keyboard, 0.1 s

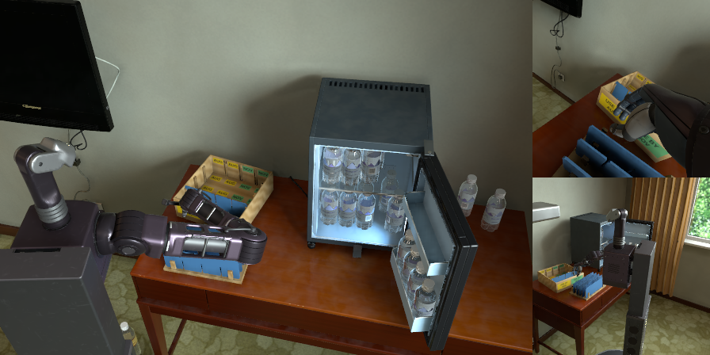R -316 1265 1281, -31 94 11, 12 -8 99, 13, tips 13 27 104, 20 52 105, 5 52 105, -8 34 56, -18 33 50. Base. Camera 1425, -2 66 75, 100 3 0

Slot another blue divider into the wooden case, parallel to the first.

> s1 B -7 -11 -2.4
